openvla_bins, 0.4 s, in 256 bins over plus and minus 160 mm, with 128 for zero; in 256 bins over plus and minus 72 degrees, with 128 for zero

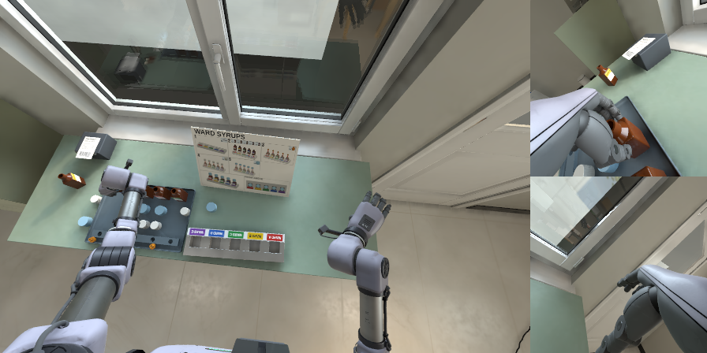R 325 111 677, 42 0 91, 49 -84 -23, 96, tips 15 -12 123, 26 105 124, 5 106 125, -16 106 122, -40 102 103. L -613 50 881, 0 36 93, 99 11 -4, 36, tips 15 -21 124, 23 -73 125, 5 -72 125, -12 -42 56, -28 -40 51. Base. Camera 916, 0 -36 -93

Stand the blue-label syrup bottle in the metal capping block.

128 128 128 128 128 128 255 128 128 128 128 128 128 128 128 128 128 128 128 128 128 128 132 106 66 128 129 131 57 128 128 128 128 128 128 128 128 128 128 128 128 128 128 128 128 128 128
